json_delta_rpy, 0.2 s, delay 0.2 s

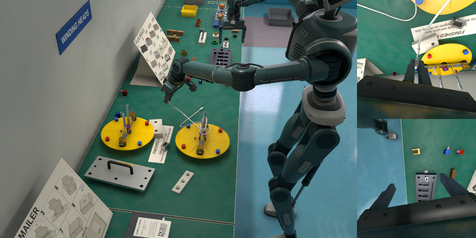R 406 -372 240, 0 1 -100, 97 24 0, 110. L 662 137 175, 33 -14 -93, 42 91 1, 10. Base. Camera 387 1528 1135, 13 -79 -60, -99 -16 0

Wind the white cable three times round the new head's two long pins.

{"left": {"position": {"x": -40.7, "y": -24.5, "z": -10.8}, "rotation": {"roll": 2.0, "pitch": 2.8, "yaw": -10.1}, "grip": 0.00}}
